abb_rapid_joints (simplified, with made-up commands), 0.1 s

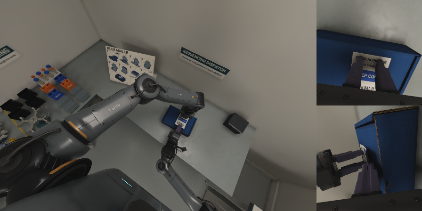R joints 6 14 -79 87 69 -24 -71, 424 -21 892, 94 3 -34, -34 -1 -94, 0. L joints 77 -5 -118 54 -61 5 -24, 516 -14 888, 0 0 -100, 3 -100 0, 28. Torso joints 556. Base. Camera 209 30 1665, 33 20 -92, 53 -85 0
T_ROB_R: MoveAbsJ [6.5,13.8,-78.8,86.6,68.6,-24.0,-71.0], v10, fine, tool0;
T_ROB_R: g_MoveTo 0.2;
T_ROB_L: MoveAbsJ [77.1,-5.5,-118.2,53.9,-60.6,4.5,-24.5], v10, fine, tool0;
T_ROB_L: g_MoveTo 27.9;
Set_torso [555.9];
Set_base [0.0,0.0,0.0];

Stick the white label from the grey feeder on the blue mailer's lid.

T_ROB_R: MoveAbsJ [6.5,13.6,-78.8,87.4,69.0,-24.4,-72.0], v40, fine, tool0;
T_ROB_R: g_MoveTo 12.1;
T_ROB_L: MoveAbsJ [76.8,-5.6,-118.3,53.5,-60.3,4.6,-24.7], v20, fine, tool0;
Set_base [0.1,0.0,0.0];
